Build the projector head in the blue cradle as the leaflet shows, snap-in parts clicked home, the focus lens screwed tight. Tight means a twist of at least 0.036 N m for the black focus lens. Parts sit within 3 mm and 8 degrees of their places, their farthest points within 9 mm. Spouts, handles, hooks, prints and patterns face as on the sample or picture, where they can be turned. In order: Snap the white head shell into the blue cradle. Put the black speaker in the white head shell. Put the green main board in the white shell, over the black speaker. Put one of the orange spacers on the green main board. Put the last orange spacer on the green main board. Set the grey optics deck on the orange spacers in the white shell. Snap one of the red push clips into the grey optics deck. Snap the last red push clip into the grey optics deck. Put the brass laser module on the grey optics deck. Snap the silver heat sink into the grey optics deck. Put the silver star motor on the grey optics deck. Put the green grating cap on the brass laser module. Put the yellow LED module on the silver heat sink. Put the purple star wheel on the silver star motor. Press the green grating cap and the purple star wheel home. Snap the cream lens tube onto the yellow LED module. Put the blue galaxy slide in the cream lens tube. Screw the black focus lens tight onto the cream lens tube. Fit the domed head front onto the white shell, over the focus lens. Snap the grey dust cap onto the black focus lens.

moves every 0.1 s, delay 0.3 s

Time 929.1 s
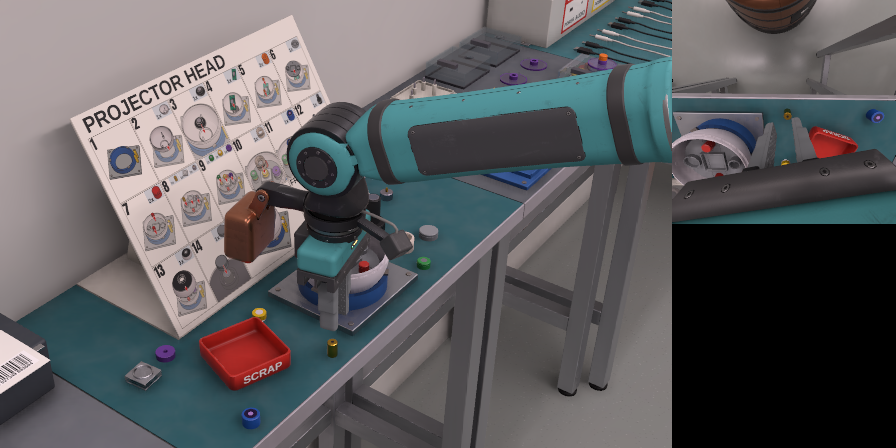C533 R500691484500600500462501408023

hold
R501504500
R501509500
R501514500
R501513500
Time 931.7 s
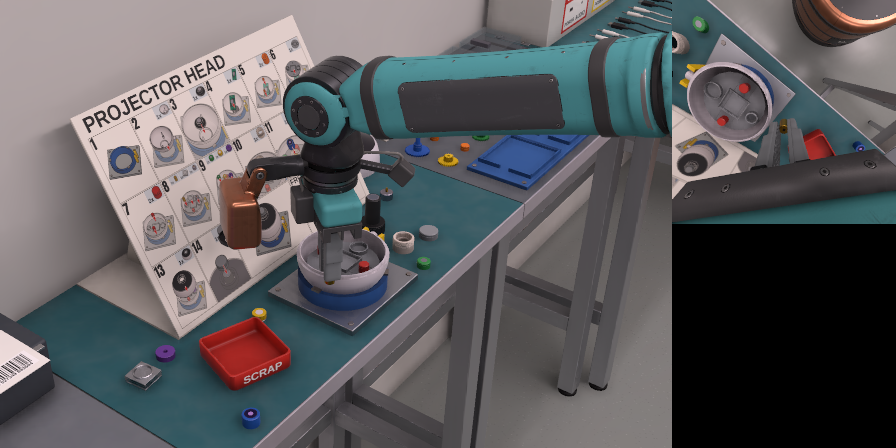C533 R498681499500600500532500405011

R500506513501490500500
R500505505
hold
hold
hold
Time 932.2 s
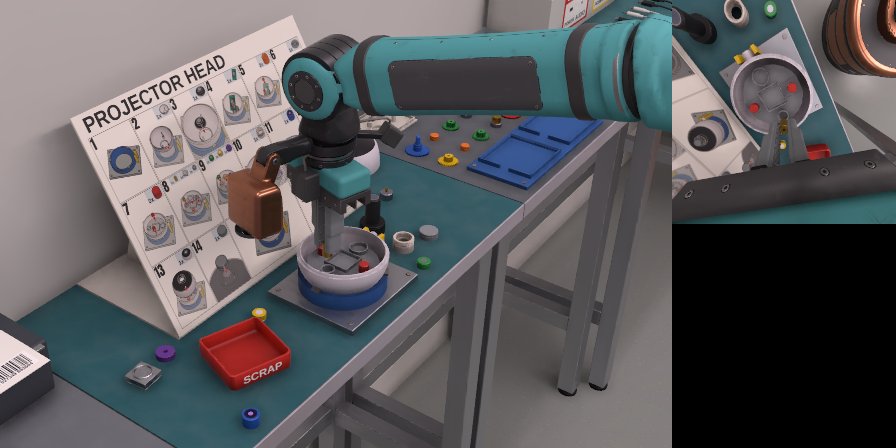C533 R498681510500600500562500421011

R501505500
R501510500
R501513500
R501513500
R501512499
R501510499
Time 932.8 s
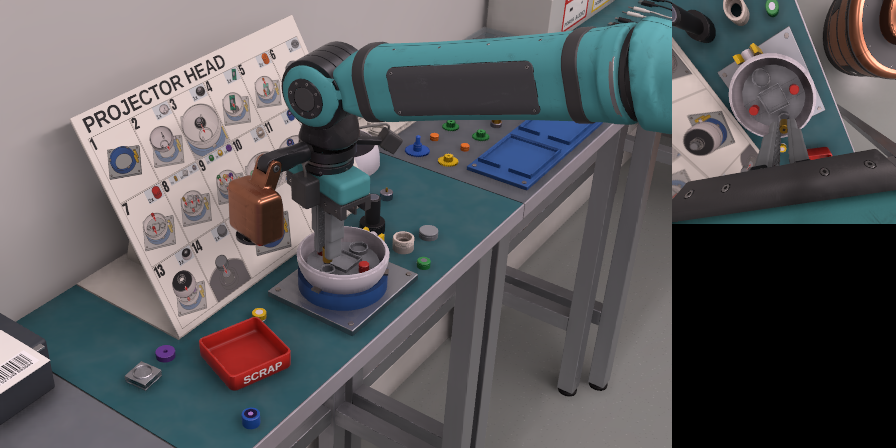C533 R498684510500600500562500421011

R501506499
hold
hold
hold
R500499500500500500510
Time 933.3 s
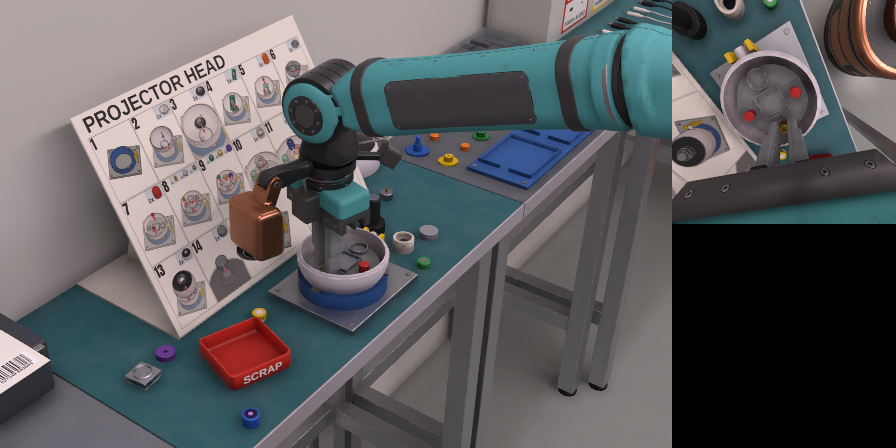C533 R498688510500600500562500421011

R500499500500500500507
R501498500
R501493500
R500488499
R494484495
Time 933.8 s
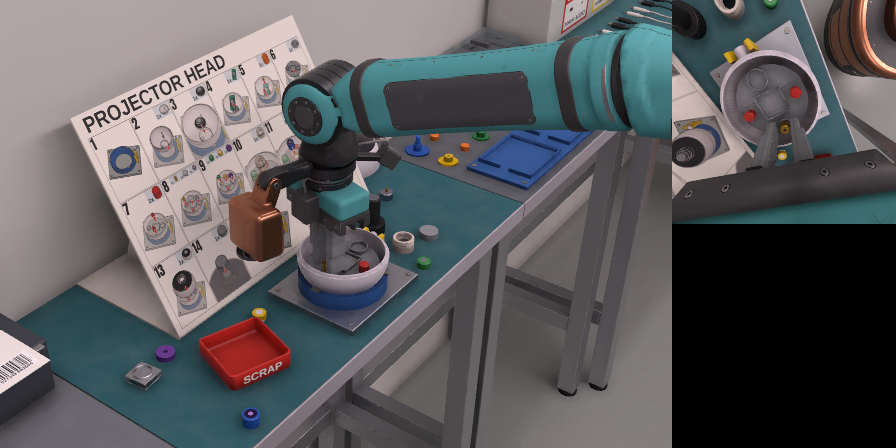C533 R498689510500600500562500421018

R487483489500499500524
R474487479500496500500
R463494471500493500500
R454501466500491500500
R452505463500489500500
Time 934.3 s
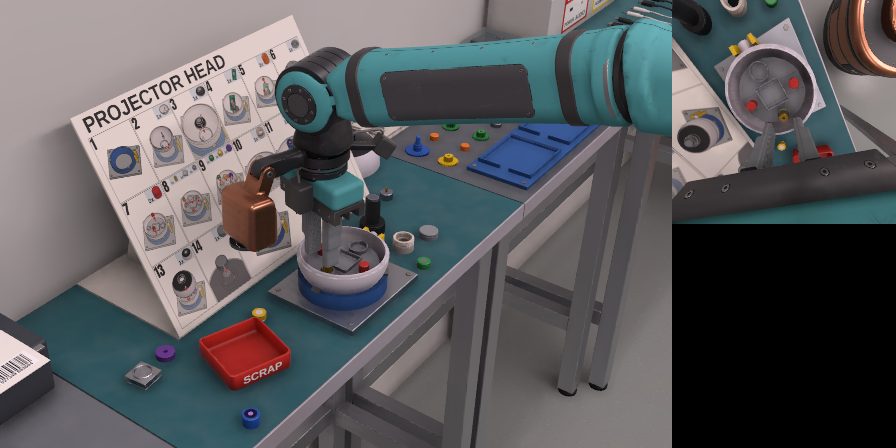C533 R495684508500600500562500422038

R450507462499489501500
R451508462499488501500
R450509462499489501500
R450509462500489500500
R450509462500489501500
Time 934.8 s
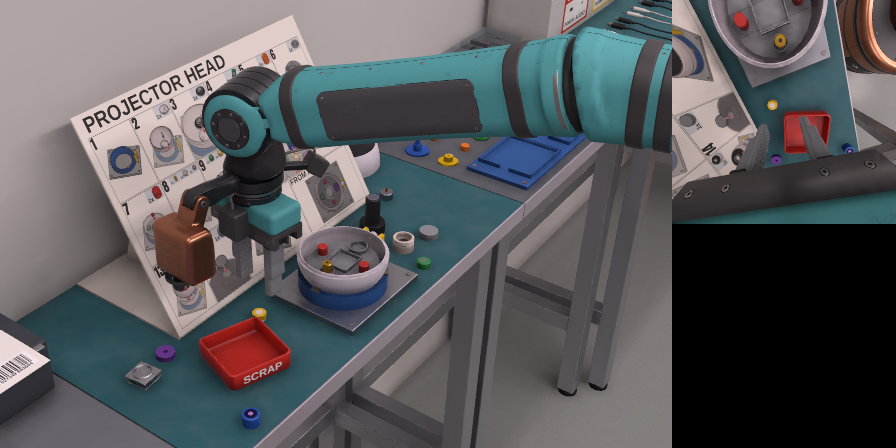C533 R475685494500600500573500432042

R452511463500489501500
R457514468499490501500
R465517473499493500500
R477517482499496500500
R488514490
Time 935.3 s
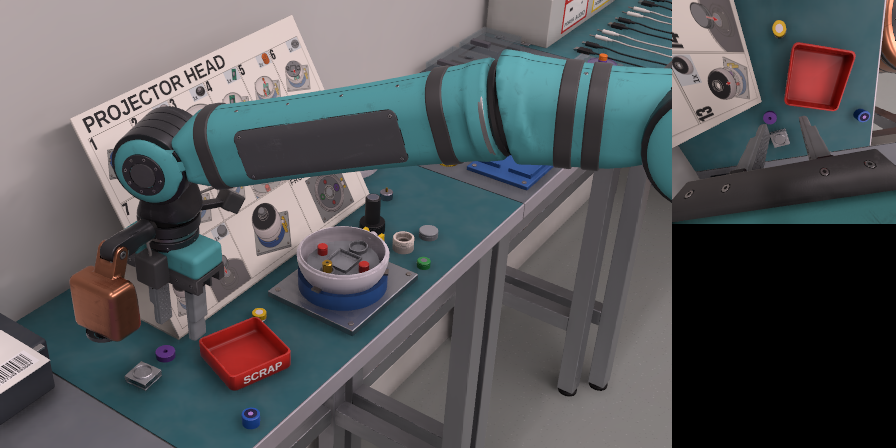C533 R452690478500600501583500445042

R496508496
R499502499500500501500
hold
R501498500
hold
